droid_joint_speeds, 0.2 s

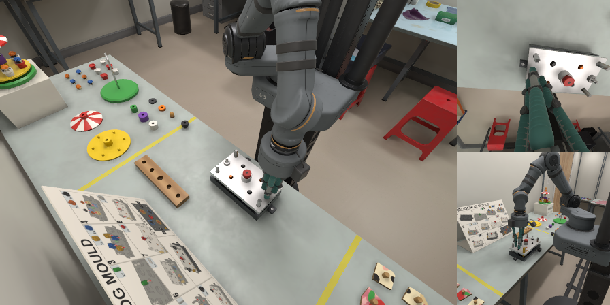R joints 45 -101 34 115 -9 36 -3, 363 172 88, 0 1 -100, 76 -65 0, 20. Torso joints 767. Base. Camera 694 293 657, -48 -41 -78, -67 74 3

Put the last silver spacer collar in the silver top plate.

[0.01, -0.02, 0.05, 0.02, 0.02, -0.08, 0.03, 0.91, 0.000, 0.000, 0.000, 0.00]
